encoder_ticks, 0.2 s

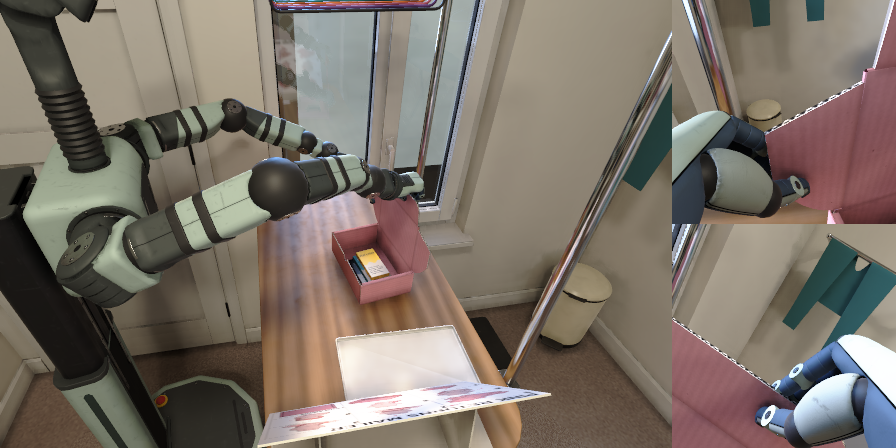R joints 118 15 46 76 18 12 -17, 713 -47 1129, 34 36 -87, 93 -1 36, 0, tips 12 30 104, 17 42 105, 3 41 104, -11 40 102. L joints 95 26 48 55 0 -15 -12, 719 140 999, 8 -69 -72, -99 -11 0, 0, tips 13 -34 104, 19 -45 105, 3 -46 105, -10 -40 102. Torso joints 807. Base. Camera 246 -748 1661, 29 74 -60, 93 -36 1
3395,2222,2567,2915,2248,2182,1858,0,12,30,104,17,42,105,3,41,104,-11,40,102,3134,2346,2594,2677,2049,1872,1912,0,13,-34,104,19,-45,105,3,-46,105,-10,-40,102,807,0,0,2048

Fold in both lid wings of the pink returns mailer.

3397,2231,2562,2943,2229,2223,1851,0,14,47,98,17,33,102,3,40,103,-9,36,101,3135,2347,2594,2678,2050,1872,1912,0,15,-50,98,17,-37,102,3,-40,102,-10,-41,102,807,0,0,2048
